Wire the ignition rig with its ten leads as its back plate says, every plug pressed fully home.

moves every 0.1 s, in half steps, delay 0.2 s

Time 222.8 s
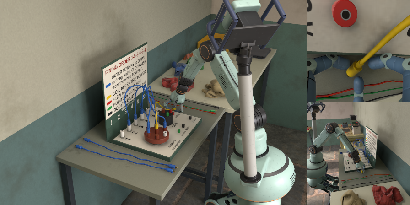C528 R531761720473593523434464566034t500475632i522513633m478513632e572639650

R499504501t500503500i496497500m504498500
Rt500503500i496497500m504498500
Rt500503500i496497500m504497500
R500506500t500499500i496497500m500499500
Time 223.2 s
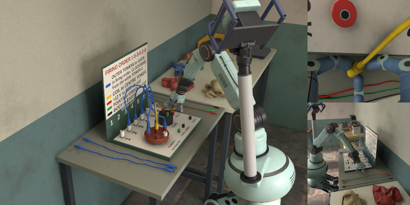C528 R530761720473593523434464566024t500480633i518510633m483510633e572640651

Ri496497500m499500500
Rt500500499i500499500m501498499
Rt500502499i498498498m505497497
R501500499t500504498i496497496m507496496
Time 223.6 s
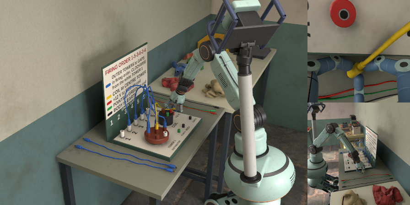C528 R530761720472593524434464566020t500481632i514509633m484510633e572640651

R501484499t500505498i495496495m507495495
R500462500i496497497m504496497
R499436496t500504499i499497499m500497499
R494422486494500503500
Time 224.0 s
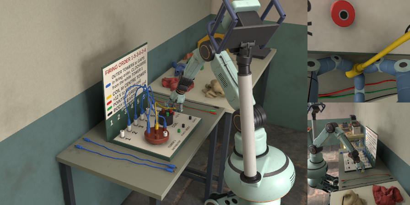C528 R530760720472593523434464566016t500481632i512508631m488509631e572639650

R490414473479500513500i500497500
R485414461462500525500t500504498m500496500
R481416454451498533500t500505497i499496498m501495499
R478420448447496538500i498495497
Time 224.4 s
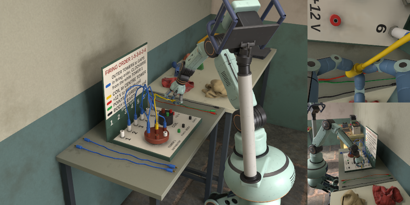C528 R529745716469593518435466568016t500481632i511508631m488509631e577632644

R474426444447496540500t500506496m502495497
R472430440447498540500t500506497
R471440433447498540500t500505497
R468452427450496540500m501494498
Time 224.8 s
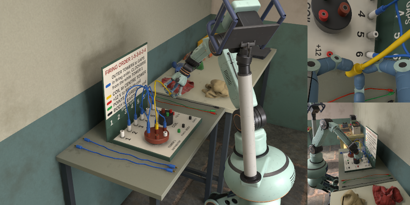C528 R523725703443580481443478579015t500481632i511507631m488508631e582630644

R465462421451496542500
R465474421455498540500
R474510438468498527500
R484544459483498514500t500507497i495497497m506496496
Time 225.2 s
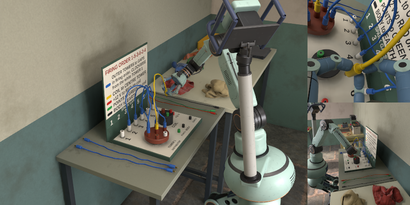C528 R517715688426553458445490583015t500481632i511507631m488508631e582631646

R491554480493500507500t500506498i496497498m505497497
R497544494t500505498i498498499m503497498
R501526499
hold
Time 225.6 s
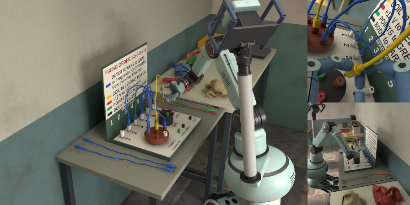C528 R512722678420535451446495584014t500482632i510508631m490509631e579636651

R500500500
hold
hold
R501506499508500500500
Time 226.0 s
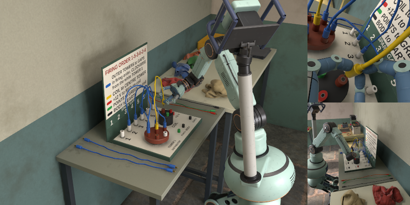C528 R512724678420535451446495584014t500481632i510508631m490509631e579638652

R501512499517500503500
R503512497521500504500
R503512497520500503500
R501510499513500501500
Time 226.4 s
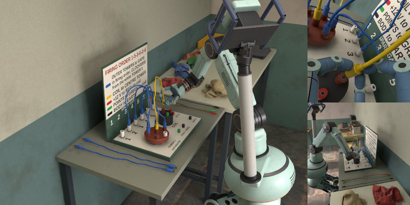C528 R513726678420538454446488583014t500481632i510508631m490509631e579637652

R499510499
R497510500
R494508500
R494506500
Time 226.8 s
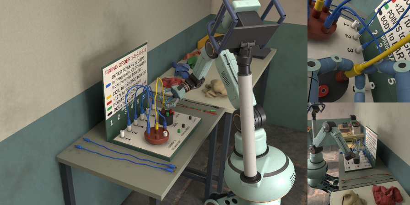C528 R513728678420541457446481582014t500481632i510508631m490509631e579636650

R497506500
R500506500
R500506500
R500506500
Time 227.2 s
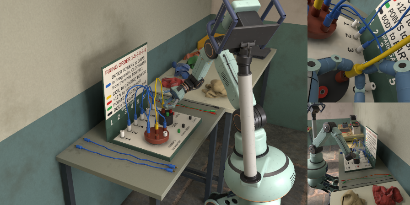C528 R512729678420541457446481582014t500481632i510508631m490508631e578637651

Ri497496498m502496498
R501504501t500505498i496495497m503496498
Rt500506497m503495497
hold
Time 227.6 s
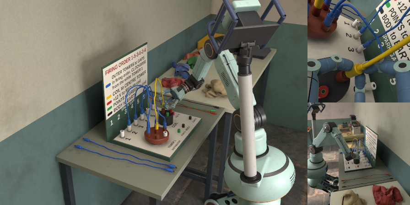C528 R512730678420541457446481582014t500482632i511508631m490509631e578637651

hold
hold
R500506500
R500508500
R500512500
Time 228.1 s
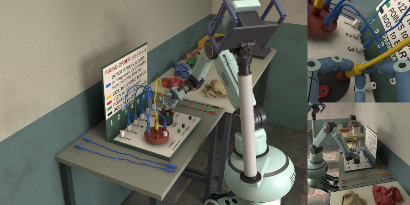C528 R512730678420541457446481582014t500482632i510508631m490509631e578637652

R500512500
hold
hold
Rt500503499i498497498m501498499
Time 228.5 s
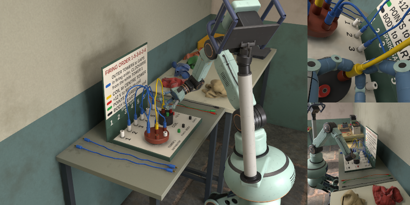C528 R512731678420541457446481582014t500482632i510508631m491509631e578638652

R500504500500500497500t500499500i499500500m500499500
R499500499505500489500t500498500i502501500m498501500
R499496499512500476500t500496500i503502500m496502500
R500492497519498463500t500494500i507503500m491504500
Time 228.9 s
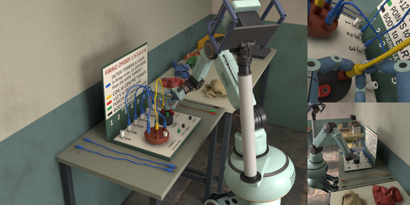C528 R512731678420543457446481582015t500481632i511509631m491509631e578638652

R501490499526500453500i508503501m491503501
R500490497529500447500t500499500i506501501m494501501
R500490497529500447500m497500501
R499492499529500447500i501500501
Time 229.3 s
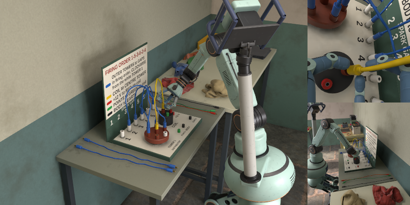C528 R513731678434565464441485580027t500475632i517511631m484512631e578630642

R499492499529500447500
R497492497530500446500
R497494497528500449500
R499496499522500457500
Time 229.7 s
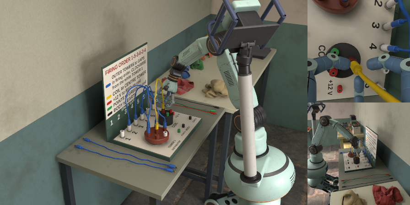C528 R514730678465592481437492577030t500476632i520512632m481512632e577624630

R500498500516500469500
R500498500510500484500
hold
hold
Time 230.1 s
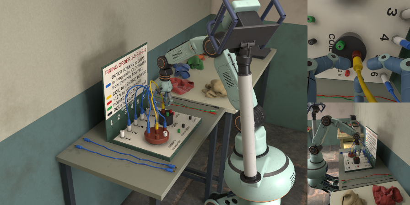C528 R514729678496600498435499576030t500476632i520512633m481512632e572625626

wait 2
Rt500505500i496497500m503497500
R501502501
Ri496497500m504497501
Rt500504501i495497500m504498501
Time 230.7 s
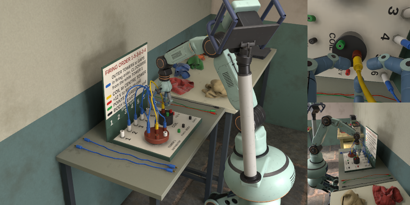C528 R514728678497600499435499576029t500477632i519511633m481511632e572625626

Rt500503500m504498500
Rt500504500i495498500m505497500
Rt500504500i495498500m505497500
Rt500504500i495497500m505497500
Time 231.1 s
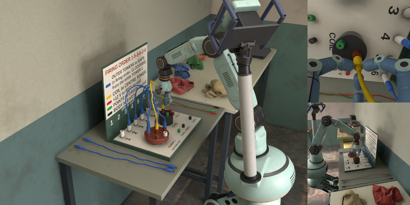C528 R514729678497600499435499576017t500483633i514508633m486508633e572625626

Rt500504500i495497500m505497500
Rt500508494i488493490m512493490
R500502500t500517486i478487477m522487477
Rt500523478i472484465m529484464
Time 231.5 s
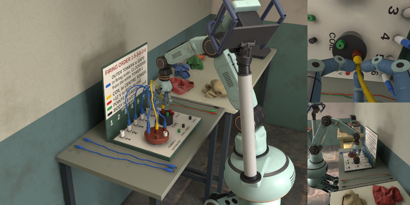C528 R514728678497600499435499576010t500486633i511506634m489506634e572625626

Rt500525479i472483467m530483465
R497500500500500500500
hold
Rt500525478m530482464
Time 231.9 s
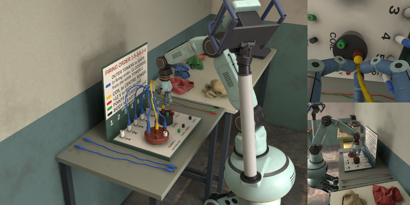C528 R515729678497600499435499576008t500486633i509506632m489507634e572625626

hold
R497502500
R497506500
R497512500
R497518500
R497520500
R497524500
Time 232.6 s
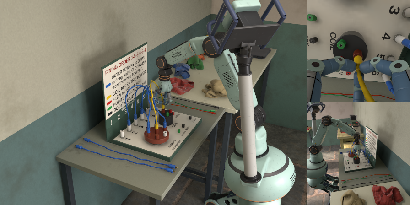C528 R515729678498600499435500576008t500486633i508505633m489506634e572625626

R496528501
R494526500
R497524500
Ri474484470
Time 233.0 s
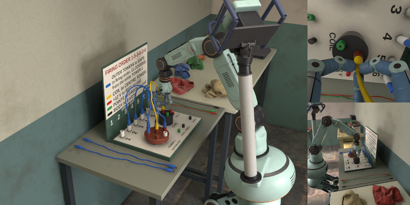C528 R515730678498600499435499576008t500486634i507505631m489506634e571626627

hold
hold
R496510501
R496498501
R496496501
